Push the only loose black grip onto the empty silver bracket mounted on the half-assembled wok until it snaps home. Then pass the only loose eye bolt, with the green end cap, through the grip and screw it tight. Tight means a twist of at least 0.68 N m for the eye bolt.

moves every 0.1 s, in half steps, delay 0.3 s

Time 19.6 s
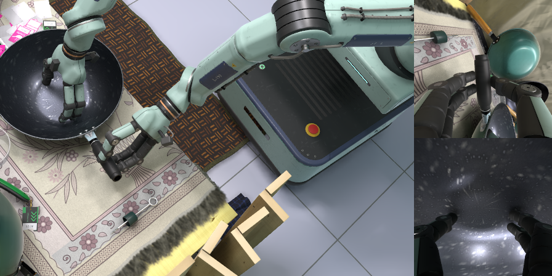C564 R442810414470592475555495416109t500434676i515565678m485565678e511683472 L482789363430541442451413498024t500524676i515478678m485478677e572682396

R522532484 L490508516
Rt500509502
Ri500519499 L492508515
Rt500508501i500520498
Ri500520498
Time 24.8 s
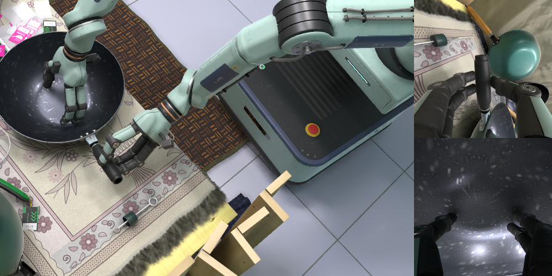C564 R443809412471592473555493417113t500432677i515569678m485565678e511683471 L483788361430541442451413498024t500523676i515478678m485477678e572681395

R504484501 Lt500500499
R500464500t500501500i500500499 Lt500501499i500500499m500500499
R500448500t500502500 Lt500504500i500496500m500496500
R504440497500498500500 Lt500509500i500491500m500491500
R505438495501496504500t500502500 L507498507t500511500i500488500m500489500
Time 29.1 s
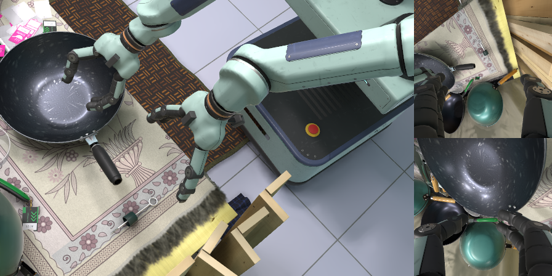C564 R463770400439572468575541448062t500457677i515541678m485541678e561650425 L516735347461591483530496405152t500592676i515409678m485409678e620626355

hold
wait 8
R509504490501496506500t500501500i500499500m500498500
R519508481504490513500t500502500i500498500
R530512471507486519500t500506499i500495499m500495499
R535514466508484523500t500501500i500499500m500499500
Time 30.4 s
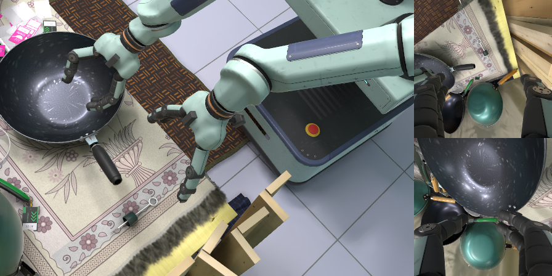C564 R463770400439572468575541448062t500457677i515541678m485541678e561650425 L517735347461590483530496405152t500592676i515409678m485409678e620626355

R537516466506482525500e584574446
R537516464507480527500e582576454
R539516463508480527500m500501500e587584459
R539516463508480527500e588588467
R537516464507482527500
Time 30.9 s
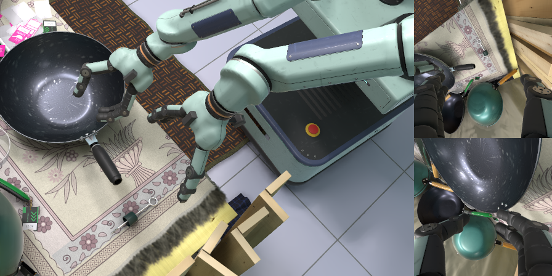C564 R471773392432563463573556461056t500460676i515538678m485539678e578663412 L517735346461591483530496405152t500592676i515409678m485409678e620626355

R537518464506482525500
R539516463508480525500
R537516464508480527500e561574498
R537518464507480527500e547564502
R535520464506482525500e535552504
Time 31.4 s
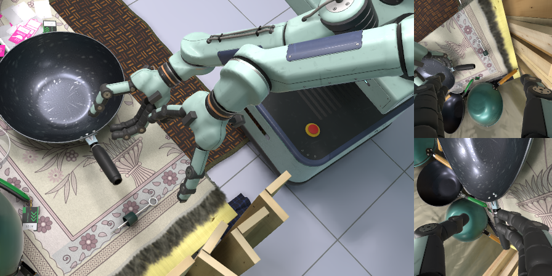C564 R481777382426549454563575478058t500459677i515539678m485539678e600686405 L517735347461591483530496405152t500592676i515409678m485409678e620626355

R518524461506484521500e511542504
R499532456505486515500t500502500i500499500m500498500e474528502
R477536459504492510500t500505500i500495500m500495500e439506500
R466532465e421492501
R463524472t500505500i500496500m500495500e428488504
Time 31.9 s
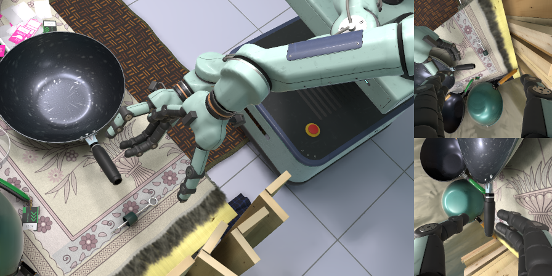C564 R489781372425535444546588494058t500459677i515539678m485539678e610701405 L517734347461590483530496405152t500592676i515409678m485409678e620625355

R470516477t500505500i500496500m500495500e438486504
R484510486t500505500i500496500m500495500
Rt500505500i500496500m500495500 L500500500
Rt500505500i500496500m500495500
Rt500505500i500496500m500495500
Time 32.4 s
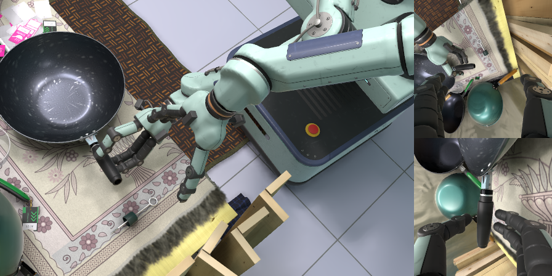C564 R481789363425533442542591496046t500465677i515534678m485533678e594701406 L517734347461590483530496405152t500592676i515409678m485409678e620625355

Rt500505500i500496500m500495500
Rt500505500i500496500m500495500
Rt500505500i500496500m500500499
Rt500505500i500500501m500501500
Rt500510496i500493498m500491497
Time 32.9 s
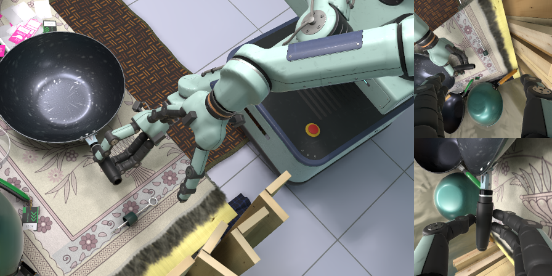C564 R481789362425533442543590497032t500473677i515528678m485527678e592701406 L517735347461590483530496405152t500592676i515409678m485409678e620626355

Rt500519491i500484494m500481494
Rt500527487i500476491m500474491
Rm500476491
Rm500476491 Lt500498500i500502500m500502500
R500496500e496490501 Lt500494500i500506500m500505500
R503494504e484484501 Lt500491500i500508500m500508500
R512494514498492500500e476474502 Lt500490500i500510499m500510499
R527498526500484500500e474480502 Lt500490500i500510499m500510499
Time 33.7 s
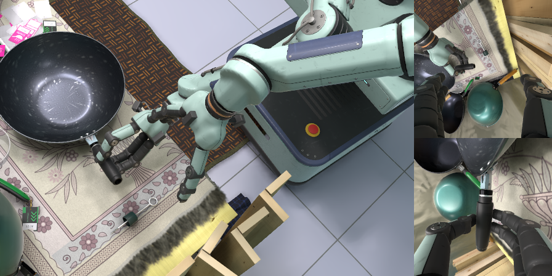C564 R481789362425533442543590497024t500478676i515525677m485524678e592701406 L517735347461590483530496405152t500591676i515410678m485410678e620626355

R536500537500476500500 Lt500492500i500510500m500510500
R544500544500472500500 Lt500493500i500510500m500510500
R545500549500470500500 Lt500494500i500511500m500511500
R543500552500470500500 Lt500494500i500511500m500511500
R537500555500470500500 Lt500494500i500511500m500511500
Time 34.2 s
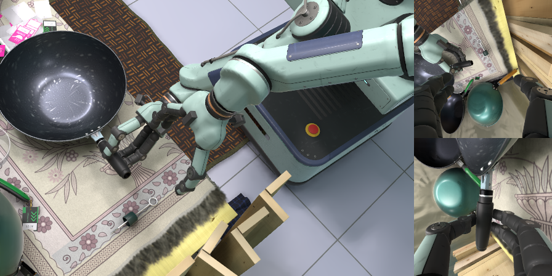C564 R486789366432533434543590501024t500478676i515525677m485524678e587695406 L517735347461591483530496405129t500576677i515425678m485425678e620626355

R536500557500468502500 L500502500t500493500i500511500m500511500
R534500559500468502500 L500520500501500496500t500492500i500511500m500511500
R530500562500468500500 L498544500505498491500t500491500i500512500m500512500
R526500563500468500500 L496570499506498487500t500491500i500512495m500512495
R523500563498468502500 L496588501507500483500t500491500i500512490m500512490
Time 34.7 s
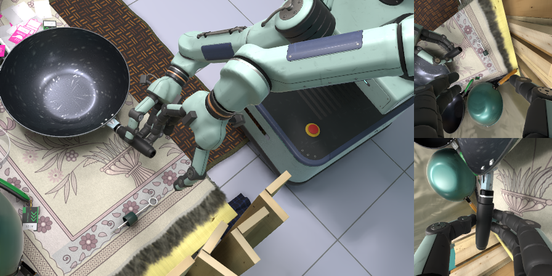C564 R498789380452533419541590512024t500478676i515525677m485524678e578696408 L517735347461590483530496405103t500567677i515442678m485442678e620626355

R519500564498468502500 L496596501507500483500t500491500i500511486m500511486
R514500563500468500500 L494598501507500483500t500491499i500510487m500510487
R509500555500472500500 L496600501507500481500t500491494i500504493m500504493
R505502542500478502500 L496602501509500480500t500490489i500503496m500503496
R502502524500486502500 L496602501509500482500t500490485i500503499m500503499e456598489
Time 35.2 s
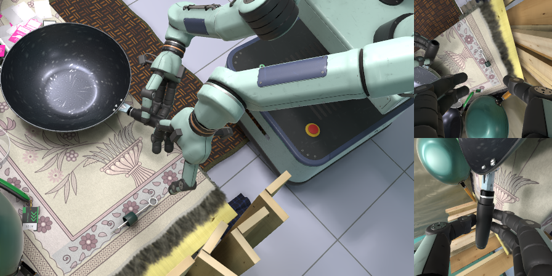C564 R506789396475533409537590522024t500478676i515525677m485524678e559697416 L516754347473596488531497405070t500553677i515461668m485461668e609639352

L494600499507500483500t500490487i500503499m500503499e461602494
L494596499506498485500t500492495i500502499m500502499
L494592499504498489500t500495502i500507497m500507497
L493586497503500493500t500503501i500501500m500501500
L493578495t500501498i500499501
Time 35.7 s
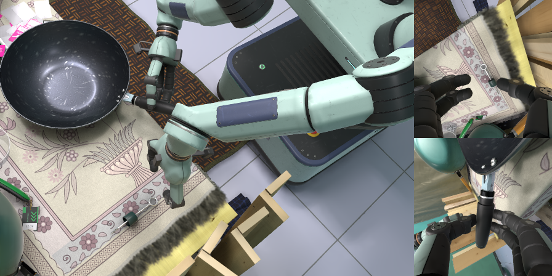C564 R508789405489533406533590528024t500478676i515525677m485524678e549699422 L515781347491599496530499405046t500537661i515468660m485468661e597664350

L493562495t500501497i500498501
L493546497t500495497i500504499m500504499
L498524498t500501499i500499500m500499500
L500508500t500499499
hold
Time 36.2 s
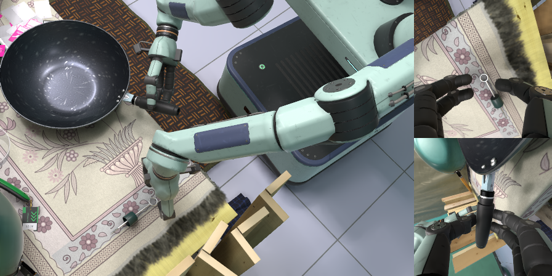C564 R508789405489533406533590528024t500478676i515525677m485524678e549699422 L514803346497600499531500405042t500534660i515470660m485470660e590686352

Lt500499500
hold
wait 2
L496510499t500499500
L493522495
L493530495
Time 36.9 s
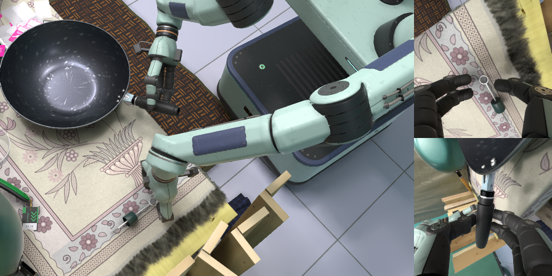C564 R508789405489533406533590528024t500478676i515525677m485524678e549699422 L513806346496600499531500405040t500532658i515470660m485470660e590688353

L493528495
L493526497
L496522499
L498520500
L500514498
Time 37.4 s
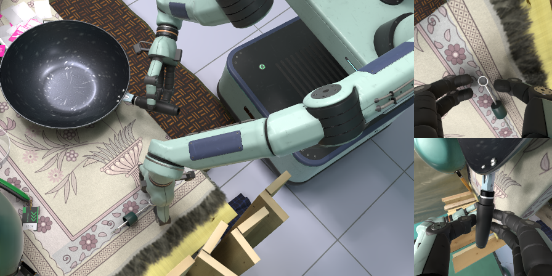C564 R508789405489533406533590528024t500478676i515525677m485524678e549699422 L512812345497600499531500405039t500532658i515470660m485470660e589695355

L500508500
Li500500501
hold
Lt500498500i500501501m500501500
Lt500495500i500504501m500505500
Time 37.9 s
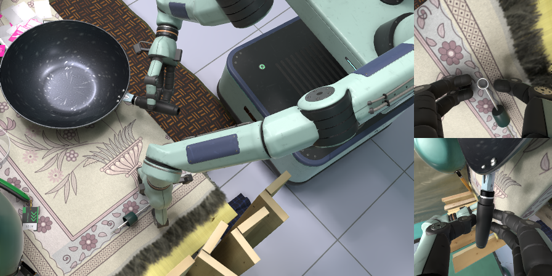C564 R508789405489533406533590528024t500478676i515525677m485524678e549699422 L511816345496600499531500405039t500532658i515470659m485470660e588699356

hold
Li500504501m500505500
Lt500498500i500504501m500505500
Lt500498500i500504501m500505500
Lt500497500i500504501m500505500
Lt500497500i500504501m500505500
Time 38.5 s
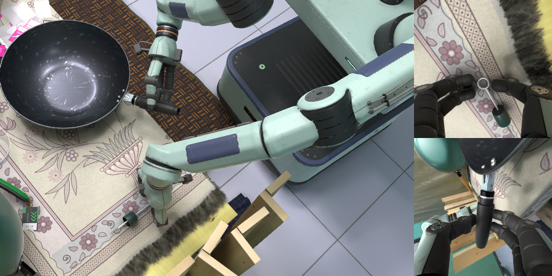C564 R508789405489533406533590528024t500478676i515525677m485524678e549699422 L511816345496600499531500405030t500527658i515474659m485475660e588699356

Lt500497500i500504501m500505500
Lt500497500i500504501m500505500
Lt500496500i500504501m500505500
Lt500496500i500504500m500505500
Lt500496500i500504500m500505500
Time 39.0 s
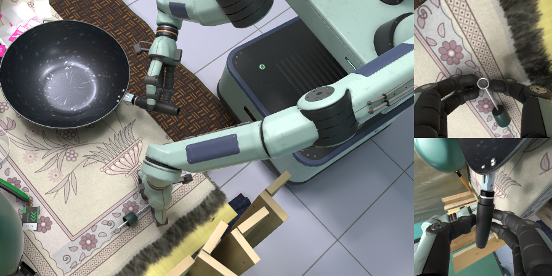C564 R508789405489533406533590528024t500478676i515525677m485524678e549699422 L511816345496600499531500405019t500523658i515480659m485482660e588699356

Lt500501500i500504501m500500501
L502504500t500499499i500501500m500501499
Lt500496498i500503499m500503498
Lt500492496i500504497m500506497
Lt500492496i500505497
Lt500492496i500507497m500506497
hold
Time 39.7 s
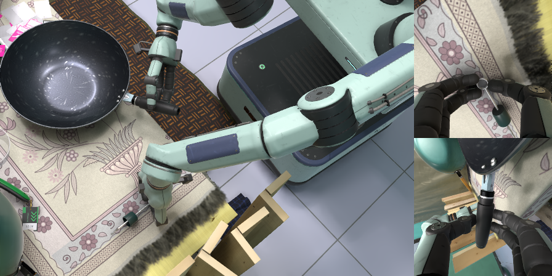C564 R508789405489533406533590528024t500478676i515525677m485524678e549699422 L511816345496600499531500405012t500520658i515484660m485487660e588699356

Lt500493498
Lm500506498
Rm500475490
hold
hold
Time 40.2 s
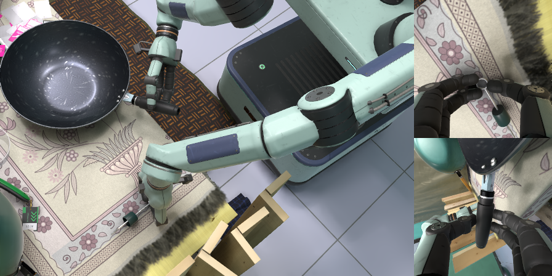C564 R508789405489533406533590528024t500478676i515525677m485524678e549699422 L511816345496600499531500405010t500518657i515483660m485488659e588699356

hold
L502498500t500490495i500511494m500509496
L502490500t500489495i500512494e501496494
L500482500m500510496e503488493
L502476502t500492496i500509495m500508497e505480491
L507462505500504498500t500494497i500507496m500506498
L516448510500508498500t500496498i500504497m500503498
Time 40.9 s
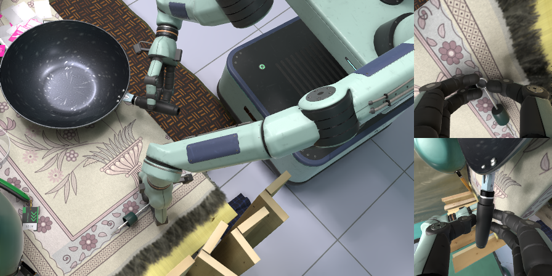C564 R508789405489533406533590528024t500478676i515525677m485524678e549699422 L511815345496600499531500405009t500517658i515485660m485488659e588698355

L528432520501512496500t500498499i500503498m500502499
L541422526501518494500
L554428534501526494500
L567444540503532491500
L574458543502534489500
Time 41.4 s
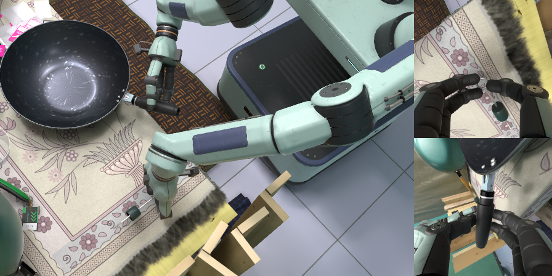C564 R508789405489533406533590528024t500478676i515525677m485524678e549699422 L515803347498600499526499403008t500518659i515485660m485489660e591686352

L574464545502536488500
L572468543502536488500
L570470541502536489500e525464490
L565468540502536489500
L563468540502536489500
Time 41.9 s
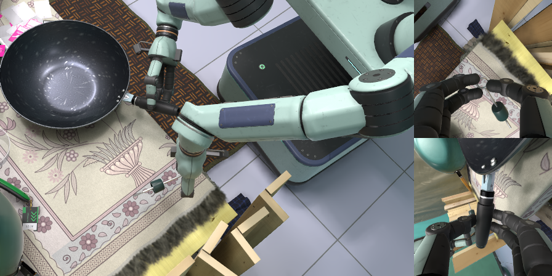C564 R508789405489533406533590528024t500478676i515525677m485524678e549699422 L532789357504600499497499400008t500518659i515485660m485489660e599665347

L559468539502536488500
L555470540502536488500
L551470540502534489500e512476502
L549468539502534489500
L547470539502536489500
